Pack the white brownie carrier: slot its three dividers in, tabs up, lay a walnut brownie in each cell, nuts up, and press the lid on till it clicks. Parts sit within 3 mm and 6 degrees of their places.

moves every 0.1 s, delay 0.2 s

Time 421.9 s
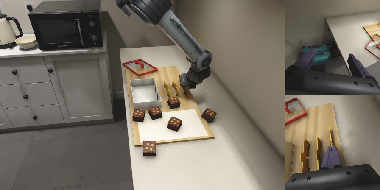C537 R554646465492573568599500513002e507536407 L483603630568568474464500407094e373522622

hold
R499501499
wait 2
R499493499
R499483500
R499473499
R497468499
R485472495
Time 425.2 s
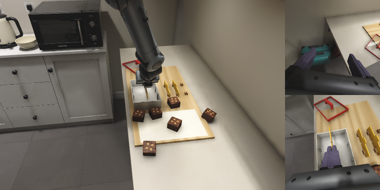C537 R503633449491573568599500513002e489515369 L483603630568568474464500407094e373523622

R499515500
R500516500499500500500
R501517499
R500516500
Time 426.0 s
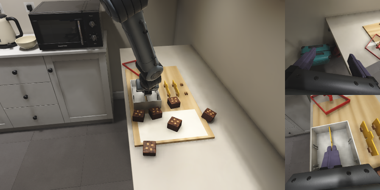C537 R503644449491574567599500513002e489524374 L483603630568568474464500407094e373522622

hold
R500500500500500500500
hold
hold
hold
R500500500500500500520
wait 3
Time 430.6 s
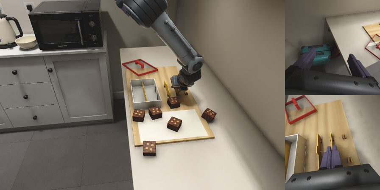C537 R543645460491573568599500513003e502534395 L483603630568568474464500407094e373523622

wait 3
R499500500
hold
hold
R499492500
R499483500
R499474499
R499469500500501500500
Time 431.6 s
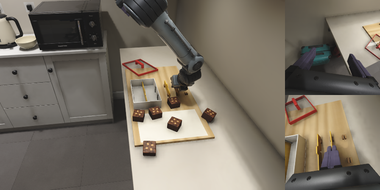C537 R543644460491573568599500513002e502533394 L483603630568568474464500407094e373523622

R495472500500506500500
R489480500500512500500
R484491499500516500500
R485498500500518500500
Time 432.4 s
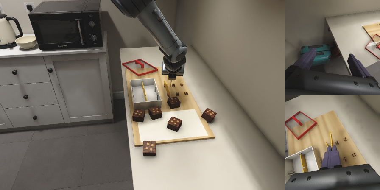C537 R534630460514573567598500480002e492521374 L483603630568568474464500407094e373522622

R484501499500518500500
R484501498500518500500
R484501498500517500500
R484502498500517500500
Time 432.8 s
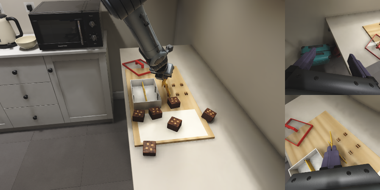C537 R527630459532573560589500454002e487521371 L483603630568568474464500407094e373522622

R484502498500518500500
R483501498500518499500
R483501498500518499500
R483502498500517500500
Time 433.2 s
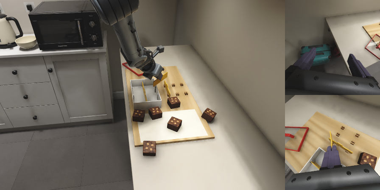C537 R521631458545574551575500434002e484524370 L483603630568568474464500407094e373523622

R484501497500517500500
R484501497500518500500
R483501497500518500500
R483501498500517499500
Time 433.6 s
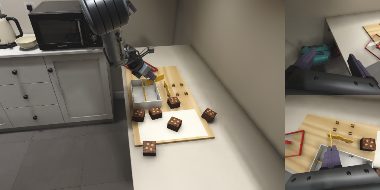C537 R512631457558573535552500414002e476534372 L483603630568568474464500407094e373522622

R484501497500516499500
R485501497500515500500e484523514
R487501497500513500500e487520514
R490501498499510500500
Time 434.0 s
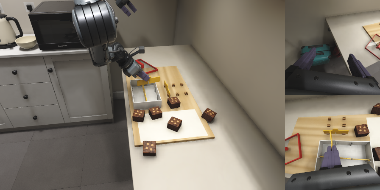C537 R506632456565573521531500405002e470542376 L483603630568568474464500407094e373523622

R493501499499507500500
R496500500500505500500
hold
R500500499
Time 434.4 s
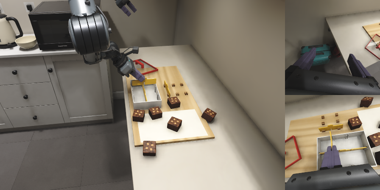C537 R501632455567574510515500401002e465549381 L483603630568568474464500407094e373523622

hold
R500500500
hold
hold
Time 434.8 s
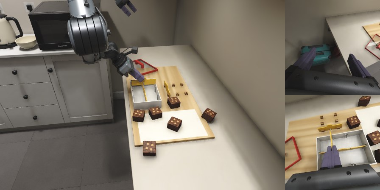C537 R500632455567574509513500401002e464550381 L483603630568568474464500407094e373523622

hold
R501500501
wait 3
R500504499
R500509498500500499500
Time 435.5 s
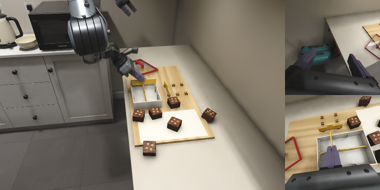C537 R501632455567574509513500401002e464550381 L483603630568568474464500407094e373523622

R499512499
R499513500
R500513500
R500513500
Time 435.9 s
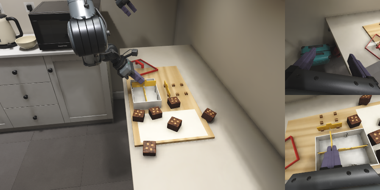C537 R501635455568573509513500401002e463551382 L483603630568568474464500407094e373523622

R500513500
R500512500
R500510500
R500507500
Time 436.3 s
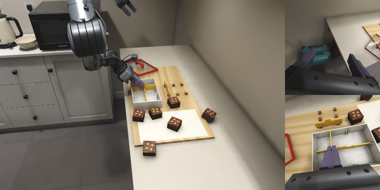C537 R500641455568573509513500401002e463552384 L483603630568568474464500407094e373523622

hold
hold
hold
R500500500
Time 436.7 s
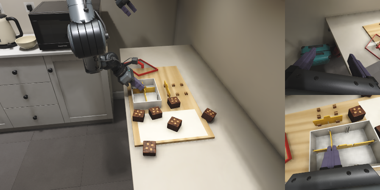C537 R500644455568573509513500401002e462553385 L483603630568568474464500407094e373523622

R500500500500500500512
hold
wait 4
R500498500
R500489500
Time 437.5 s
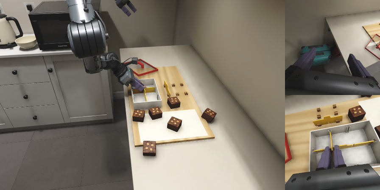C537 R500644455568573509513500401014e462553385 L483603630568568474464500407094e373523622

R500480500500499500512
R503474500500496500500
R507473500500492500500
R511482501500488500500
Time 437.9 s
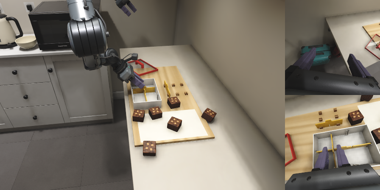C537 R501637455567573511516500401026e464550382 L483603630568568474464500407094e373523622

R514493502500484500500
R515499502500482500500
R514500501500481500500
R513501501500481500500
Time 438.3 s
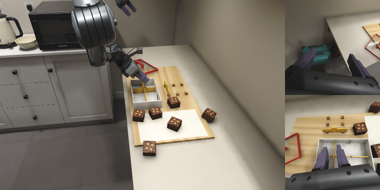C537 R506632455564573523534500406026e470542376 L483603630568568474464500407094e373523622

R513501500500482501500
R513500500500482501500
R514500500500481500500
R513501501501481500500
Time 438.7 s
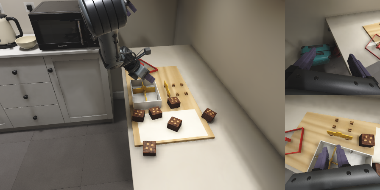C537 R512632456555573540559500420026e478531371 L483603630568568474464500407094e373523622

R513500501501482500500
R513500500500482500500
R513501499500482500500
R512501500500482501500
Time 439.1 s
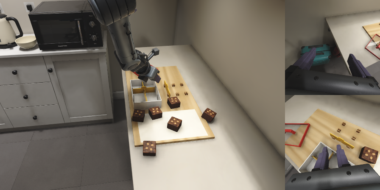C537 R518632456542573555580500440026e483524370 L483603630568568474464500407094e373523622

R512500500500481501500
R513500500500481500500
R512501499500482500500
R512502499500482500500
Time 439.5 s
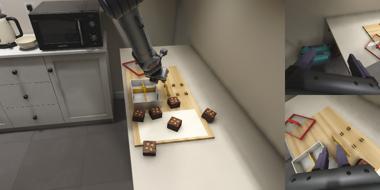C537 R523632456524573564594500465026e487520370 L483603630568568474464500407094e373523622

R512504499500482500500
R511507499500483500500
R509509499499484500500
R508508499499487500500
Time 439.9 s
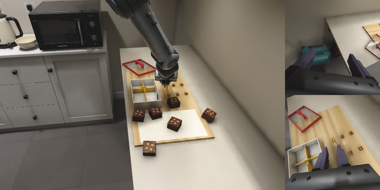C537 R529634455504573568600500495026e492522375 L483603630568568474464500407094e373523622

R507507499500491500500
R504506499500493500500
R503504500500495500500
hold
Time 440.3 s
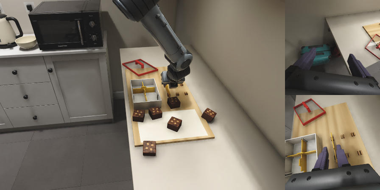C537 R532637454493573568599500510026e496525380 L483603630568568474464500407094e373523622

hold
hold
hold
hold
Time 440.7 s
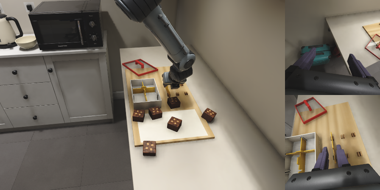C537 R532638454491573568599500513026e497526382 L483603630568568474464500407094e373523622

R500500499
hold
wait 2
R500506503
R499511506
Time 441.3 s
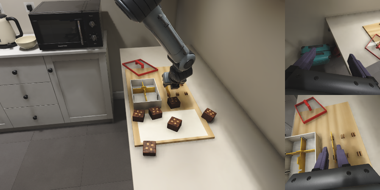C537 R532638454491573568599500513026e497526382 L483603630568568474464500407094e373523622

R498513508
R499513507
R499510506
R500507505
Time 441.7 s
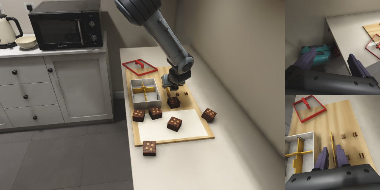C537 R532643457491573568599500513026e498530386 L483603630568568474464500407094e373523622

R500504502
hold
R500500500
R500500501500500500474
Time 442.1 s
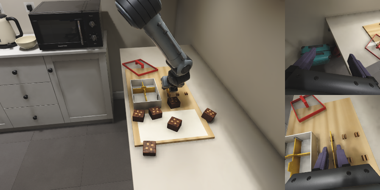C537 R532646458491573568599500513026e498532387 L483603630568568474464500407094e373523622

hold
hold
hold
hold
hold
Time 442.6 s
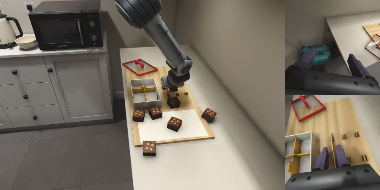C537 R532646459491573568599500513026e498532388 L483603630568568474464500407094e373523622

hold
hold
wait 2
R499492499
R499483499
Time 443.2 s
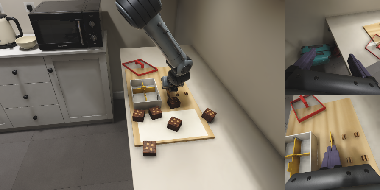C537 R532645459491573568599500513002e498532388 L483603630568568474464500407094e373523622

R500474499
R499469500500501500500
R497472498500506500500
R493481496500512501500
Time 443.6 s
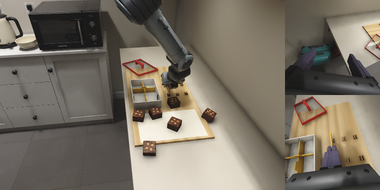C537 R532639458491573568599500513002e498527383 L483603630568568474464500407094e373523622

R490491495500516500500
R489498495501518500500
R489500494501518500500
R490501493500518500500
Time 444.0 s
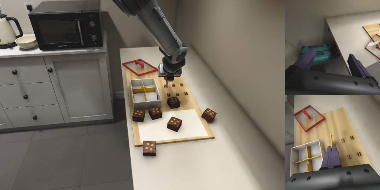C537 R529630457502574567600500497002e493519374 L483603630568568474464500407094e373523622

R490501494500518500500
R490501494500517499500
R489501493500517499500
R489501493500518500500
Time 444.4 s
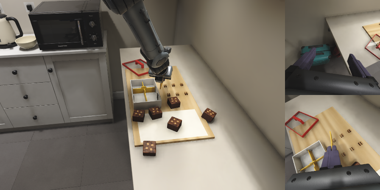C537 R524630454523573564594500466002e487517369 L483603630568568474464500407094e373523622

R489501493500518500500
R489502493500517500500
R489502492500517500500
R489501492500518499500
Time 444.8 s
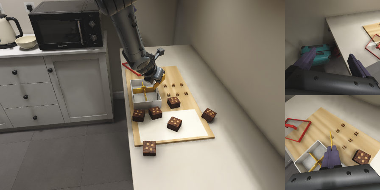C537 R519630451538573557583500445002e484518368 L483603630568568474464500407094e373523622

R489501492500518499500
R489501492500518500500e494512503
R489501493500517500500
R489501492500517500500
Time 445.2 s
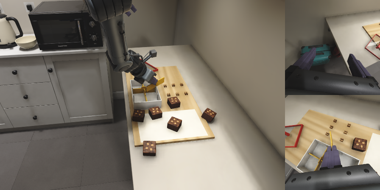C537 R514631447552573544565500424002e480522367 L483603630568568474464500407094e373523622

R487502491500518500500
R488501492500518499500
R489501493500516499500
R489501493500515500500
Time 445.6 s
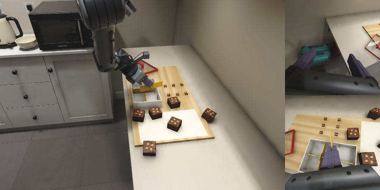C537 R508631443562573527539500408002e475530369 L483603630568568474464500407094e373523622

R491501493500513500500
R493501495500510500500
R495501496499507500500
R497500498499504500500
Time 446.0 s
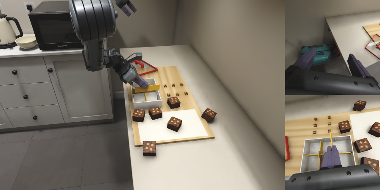C537 R504632440567573514520501402002e471536371 L483603630568568474464500407094e373523622

R499500500500502500500
hold
hold
R500505499
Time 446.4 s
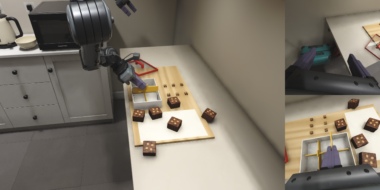C537 R503632439567573509513500401002e469538372 L483603630568568474464500407094e373523622

R499511499
R499515500
R499517501
R500517500500500500500
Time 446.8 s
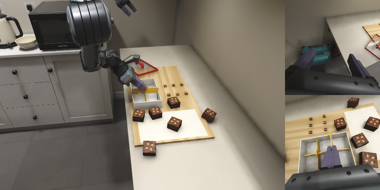C537 R503634439567573509513500401002e468539373 L483603630568568474464500407094e373523622

R500516500
R500513500
R500509500
R500504500
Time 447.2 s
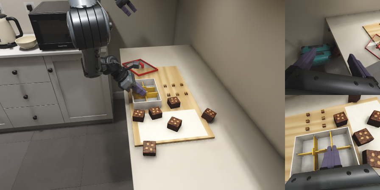C537 R502642439568573509513500401002e467543376 L483603630568568474464500407094e373523622

hold
hold
hold
hold
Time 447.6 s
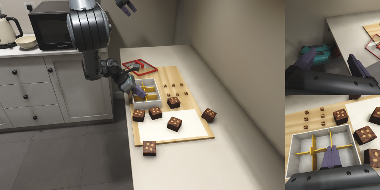C537 R502644439568573509513500401002e466544377 L483603630568568474464500407094e373523622

hold
hold
hold
R500500500500500500512
hold
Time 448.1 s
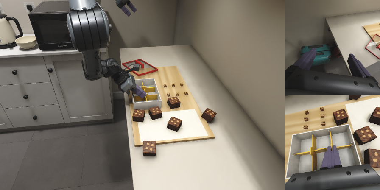C537 R502644439568573509513500401002e466544377 L483603630568568474464500407094e373523622

hold
hold
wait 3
R500493500
R500483500500500500540
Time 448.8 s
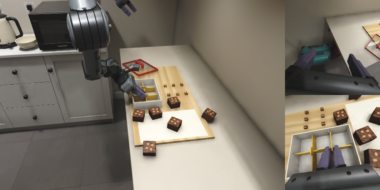C537 R502644439568573509513500401014e466544377 L483603630568568474464500407094e373523622

R505475498500500500540
R512470497500498500527
R527479494500496500500
R542493491500494500500
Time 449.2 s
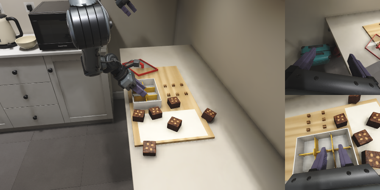C537 R503638439568573509513500401042e468541374 L483603630568568474464500407094e373523622

R549500489500493500500
R547502489500493500500
R539507491500494501500
R531512493500496501500
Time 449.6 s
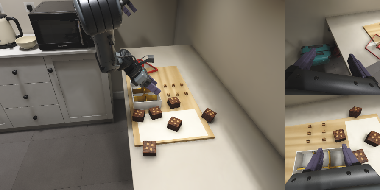C537 R522632435567573515522500403055e478527369 L484603630568568474464500407094e373523622

R522514495500497500500
R513512497500498500500
R507507498
R503503499500499500500
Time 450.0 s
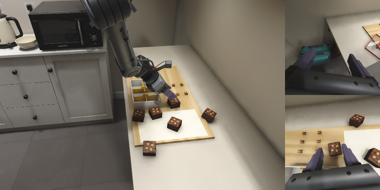C537 R535638432565573519528500404055e480527370 L483603630568568474464500407094e373523622

R500501500
hold
hold
hold
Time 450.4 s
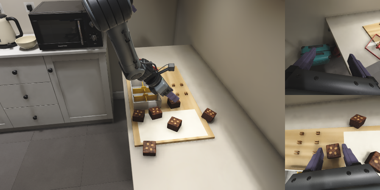C537 R536639431565573520530500404055e480528370 L483603630568568474464500407094e373523622

R502504501
R505509501
R506511502
R506510501
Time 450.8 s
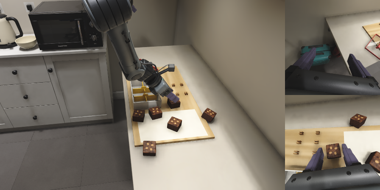C537 R536640432565573520530500404055e480528371 L483603630568568474464500407094e373523622

R505508502
R504506501
R502503500
hold
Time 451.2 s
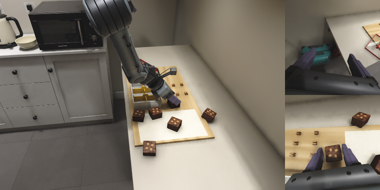C537 R539644432565573520530500404055e480532373 L483603630568568474464500407094e373523622

R500500500500500501488
hold
hold
hold
